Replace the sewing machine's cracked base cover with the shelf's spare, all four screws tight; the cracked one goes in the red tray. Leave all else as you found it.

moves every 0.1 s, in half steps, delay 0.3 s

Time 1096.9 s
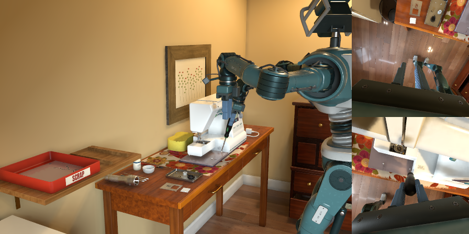C512 R567607714474595518516486598025e643540741 L546573589500600501547500588024e570531519

R500506498470604521500
R500506498470604521500
R500506496468604521500
R498506496468606521500
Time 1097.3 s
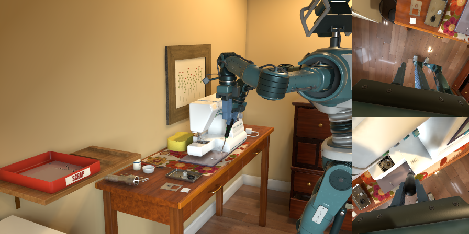C512 R567607714475595519581510557025e644545741 L546573589500600501547500588024e570531519

R498506496470606521500
R498506496470604523500
R498504498470604523500
R498504498470604523500
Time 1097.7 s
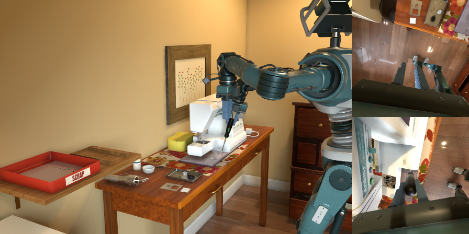C512 R567607714476595519591529469025e645551740 L546573589500600501547500588024e570531519

R498504498470604523500
R498504498470606523500
R500506498470606519500
R498506498472604519500
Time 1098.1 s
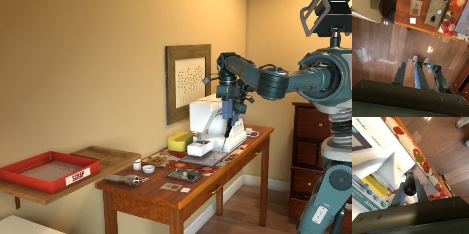C512 R567607714475595518536527411025e647557739 L546573589500600501547500588024e570531519

R498506498472604521500e503524490
R498506498470606521500
R498506498470606521500
R498506498470606521500
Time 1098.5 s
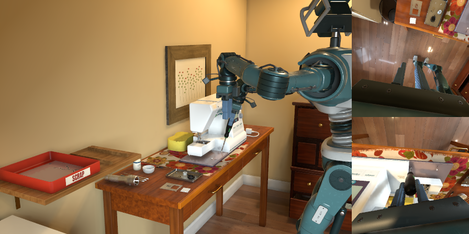C512 R567607714475595518459507409025e647563737 L546573589500600501547500588024e570531519

R498506496472604521500
R498506496472604521500
R498506498470606521500
R498504498470606521500
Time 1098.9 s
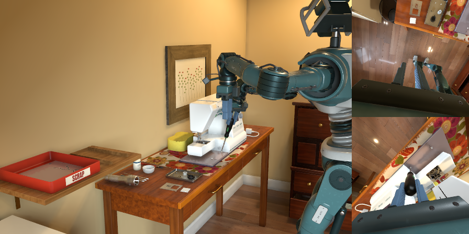C512 R567607714475595518411485458025e648567735 L546573589500600501547500588024e570531519

R498504498470604521500
R498504498472598519500
R498500498481562514500
R498498498492514505500
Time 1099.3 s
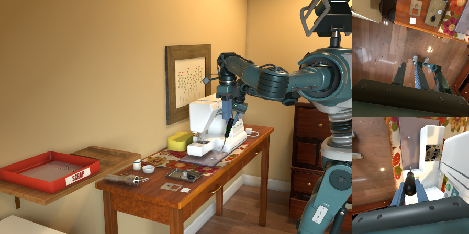C512 R567607714475595519417469546025e648577729 L546573589500600501547500588024e570531519

R500498498507458493500
R500498500521418486500
R500498500527400484500
R500498500526396482500
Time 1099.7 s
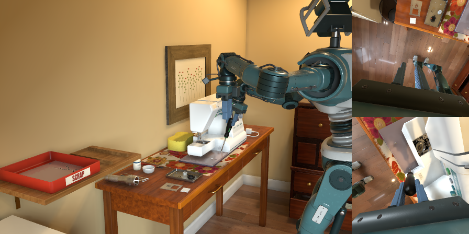C512 R566607713475595517429470564025e648579727 L546573589500600501547500588024e570531519

R500498500526396482500
R500500502526396482500
R502500500526394482500
R500498500528394481500
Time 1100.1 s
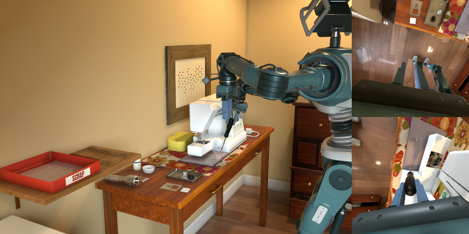C512 R567607713475595517404477482025e648570733 L546573589500600501547500588024e570531519

R500498500528396481500
R500500502526396482500
R500500502526396482500
R500498500526396482500
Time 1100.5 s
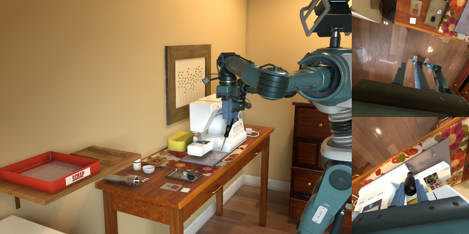C512 R567607713475595518445501417025e647563737 L546573589500600501547500588024e570531519

R500498500526394482500
R500500500526394482500
R500500500526396482500
R500498500526396482500
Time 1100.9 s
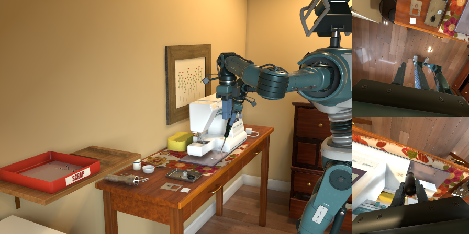C512 R567607714475595517511521403025e647559739 L546573589500600501547500588024e570531519

R500498500526396482500
R500500500528396481500
R498500500528394481500
R498498500526394482500
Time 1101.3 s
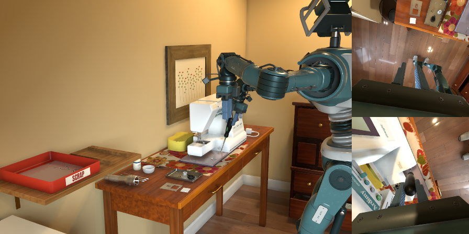C512 R567607714475595517584530455025e646552741 L546573589500600501547500588024e570531519

R500498500526396482500
R500500500528396481500
R500500500528396481500
R500500500526396480500
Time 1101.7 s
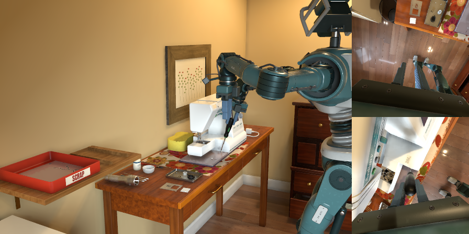C512 R567607714474595517592519534025e645547741 L546573589500600501547500588024e570531519

R500500498526396480500
R500498500528394481500
R500498500528394481500
R500500500524404482500
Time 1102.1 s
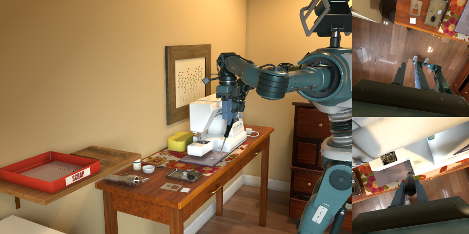C512 R567607714475595517541495591025e644542741 L546573589500600501547500588024e570531519

R500500500515440489500
R500500500506478497500
R500498500502496500500
hold
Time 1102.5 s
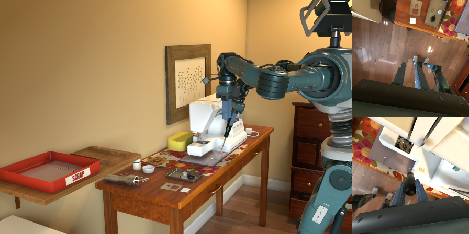C512 R567607714475595517476477594025e643539741 L546573589500600501547500588024e570531519

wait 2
R502500502
R502504502
R500506502
hold
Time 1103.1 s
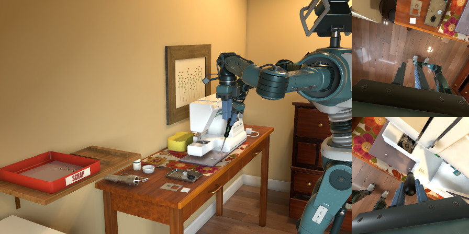C512 R567607714475595517474476594025e643539741 L546573589500600501547500588024e570531519

hold
R500504500489544509500
R500504500477588516500
R500504500472604519500
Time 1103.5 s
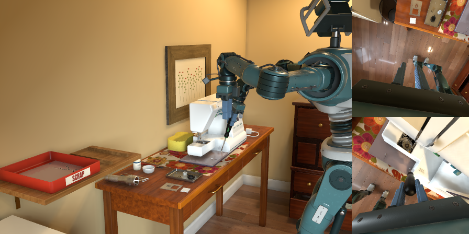C512 R567608714475595517475476594025e643539741 L546573589500600501547500588024e570531519

R500504500472604519500
R500504500472604519500
R500504500472606519500
R502504500470606519500
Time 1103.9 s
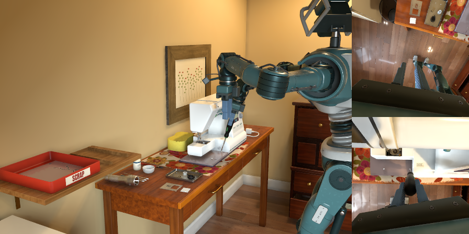C512 R567608714475595518544495589025e644543742 L546573589500600501547500588024e570531519

R502504498470606519500e506518499
R502504498472606519500
R500504498472606519500
R500504498470604519500
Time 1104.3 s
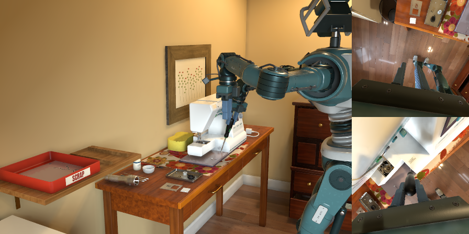C512 R567608714474595518593520530025e646547741 L546573589500600501547500588024e570531519

R500500498470604519500
R500500496470604519500
R500500496472604521500
R500502496470604521500
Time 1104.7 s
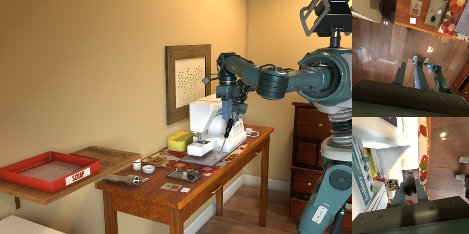C512 R567608714475595518581531451025e646553740 L546573589500600501547500588024e570531519

R500500498470604521500
R500500498470604521500
R500502498470604521500
R498502496470604521500
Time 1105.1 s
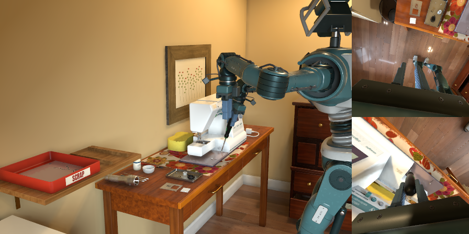C512 R567608714475595518516523404025e647558739 L546573589500600501547500588024e570531519

R498502496472602521500
R498500496472602521500
R498500498470604521500
R498500498470604521500
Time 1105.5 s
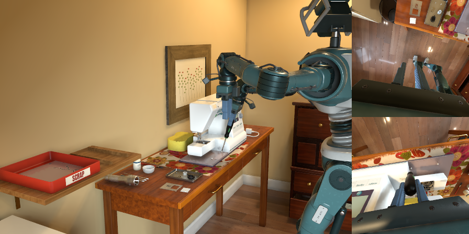C512 R567608714475595519441500420025e648565736 L546573589500600501547500588024e570531519

R498502496470604521500
R498502496470604521500
R498502498470602521500
R498502498472602521500
